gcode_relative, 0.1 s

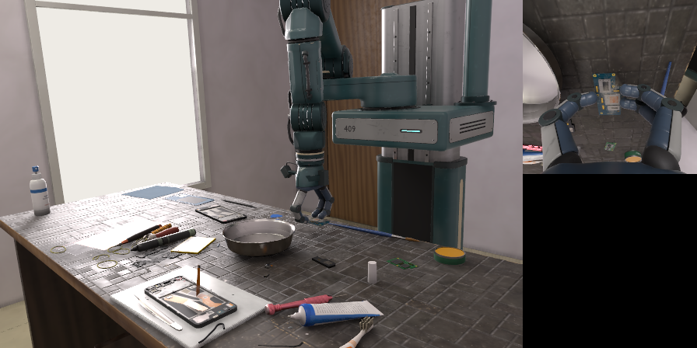R 306 -37 35, 0 0 -100, -100 2 0, 26, tips 0 -22 109, 10 18 109, -10 18 109. Camera 992 561 325, -66 -73 -19, -73 68 -5

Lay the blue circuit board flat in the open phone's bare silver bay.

G91 G1 X8.1 Y-0.5 Z11.6 A0.2 B0.4 C-5.9 S11.7
